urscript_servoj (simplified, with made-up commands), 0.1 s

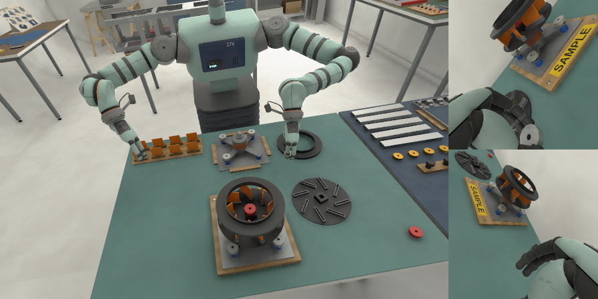R joints 41 75 -15 105 -123 83 159, 529 -333 172, 0 0 -100, 87 49 0, 42, tips 13 12 104, 20 66 105, 6 67 105. L joints 68 58 -61 111 69 -83 86, 547 148 77, 0 0 -100, -98 17 0, 22, tips 13 -19 104, 20 -53 105, 5 -54 106. Torso joints 205. Base. Camera 1098 -89 644, -74 3 -67, 13 99 -10
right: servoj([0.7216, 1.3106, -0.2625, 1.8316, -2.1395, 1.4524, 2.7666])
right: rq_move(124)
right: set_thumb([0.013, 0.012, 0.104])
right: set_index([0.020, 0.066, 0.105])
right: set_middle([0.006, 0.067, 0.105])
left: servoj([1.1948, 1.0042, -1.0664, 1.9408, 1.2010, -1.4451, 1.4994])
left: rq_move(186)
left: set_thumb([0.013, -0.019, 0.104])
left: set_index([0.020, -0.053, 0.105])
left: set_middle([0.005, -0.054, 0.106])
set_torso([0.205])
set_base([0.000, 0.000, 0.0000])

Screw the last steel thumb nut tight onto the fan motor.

right: set_index([0.020, 0.067, 0.105])
right: set_middle([0.006, 0.066, 0.105])
left: servoj([1.2329, 0.9494, -1.1078, 2.0558, 1.2117, -1.5272, 1.5928])
left: rq_move(232)
left: set_thumb([0.013, -0.031, 0.102])
left: set_index([0.019, -0.047, 0.104])
left: set_middle([0.005, -0.047, 0.103])
set_base([0.000, 0.000, -0.0005])
